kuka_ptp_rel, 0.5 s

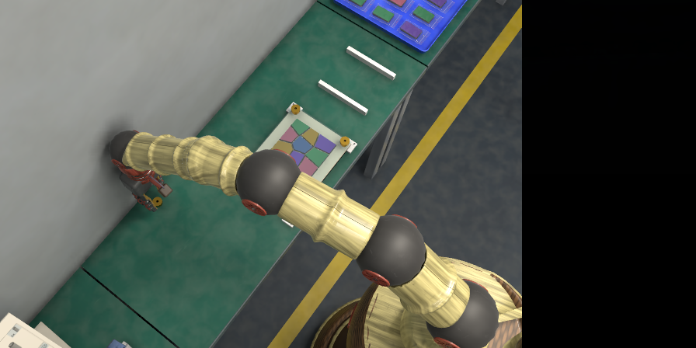R joints 6 48 23 57 0 51 8, 771 -76 57, -1 0 -100, -24 -97 0, 37. Torso joints 252. Base. Camera 261 308 1520, 18 -34 -92, -92 -40 -3

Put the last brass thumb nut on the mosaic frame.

PTP_REL {A1 0.06, A2 2.51, A3 0.49, A4 -1.12, A5 0.00, A6 -1.89, A7 -0.06}
